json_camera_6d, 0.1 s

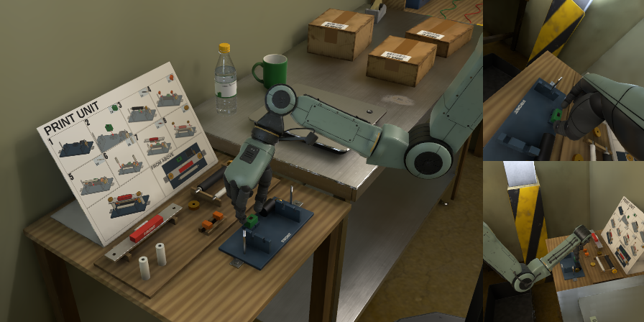R 21 115 1264, 0 84 54, -65 41 -64, 20, tips 20 31 148, 20 84 150, 8 55 76, -13 52 67. Base. Camera 813, -2 -83 -56
{"arm": {"position": [0.021, 0.115, 1.264], "rotation": [0.763, 0.353, -0.541, -0.646, 0.410, -0.643], "gripper": 0.020, "thumb": [0.020, 0.031, 0.148], "index": [0.020, 0.084, 0.150], "middle": [0.008, 0.055, 0.076], "ring": [-0.013, 0.052, 0.067]}, "base": [0.000, 0.000, 0.000]}

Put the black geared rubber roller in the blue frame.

{"arm": {"position": [0.012, 0.091, 1.267], "rotation": [0.764, 0.351, -0.542, -0.646, 0.411, -0.643], "gripper": 0.022, "thumb": [0.020, 0.029, 0.148], "index": [0.019, 0.084, 0.150], "middle": [0.008, 0.054, 0.083], "ring": [-0.013, 0.050, 0.073]}, "base": [0.000, 0.000, 0.000]}
